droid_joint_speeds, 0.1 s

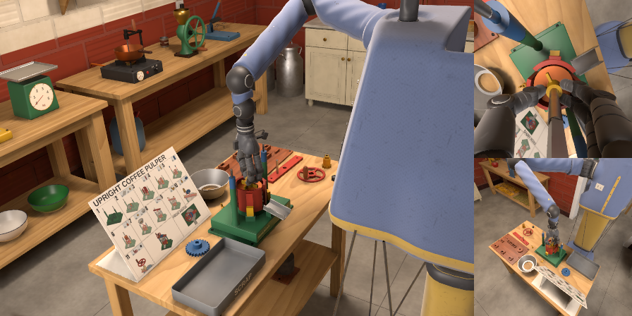R joints 101 40 -123 123 -64 -6 23, 593 -199 177, -1 0 -100, -83 55 1, 24, tips 0 -24 176, 15 22 178, -15 22 178. Torso joints 800. Base. Camera -177 1094 1057, 47 -75 -47, -86 -50 -6

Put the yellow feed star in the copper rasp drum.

[0.00, 0.00, 0.00, 0.00, 0.00, 0.00, 0.00, 0.76, 0.000, 0.000, 0.000, 0.000, -0.009, 0.000, 0.000, -0.010, 0.000, 0.000, 0.000, 0.000, 0.00]
